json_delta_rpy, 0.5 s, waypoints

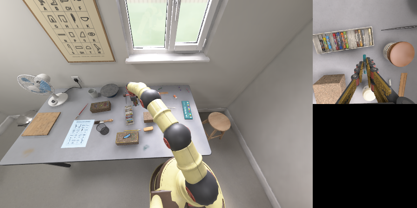R 742 380 86, 7 1 -100, 99 8 7, 10. Base. Head -3 53. Camera 55 193 992, 60 -3 -80, -5 -100 0

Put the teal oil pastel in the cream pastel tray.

{"arm": {"position": {"x": -12.9, "y": 86.7, "z": -25.0}, "rotation": {"roll": 0.0, "pitch": -0.5, "yaw": 5.1}, "grip": 0.05}, "base": {"forward": 0.0, "left": -0.3, "turn_left": 0.0}}
